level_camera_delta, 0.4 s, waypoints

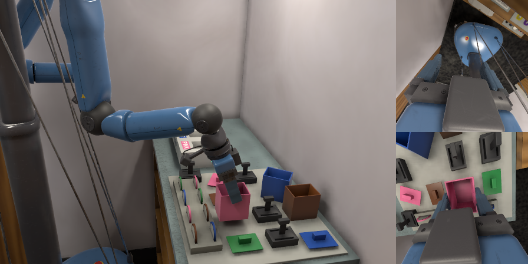R 104 509 789, 34 94 6, 17 0 -99, 59. L -387 552 1315, 0 100 0, 44 0 -90, 94. Base. Camera 617, 1 40 92, 100 -2 0

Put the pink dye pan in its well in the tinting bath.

R470468652500500500490 L500500500
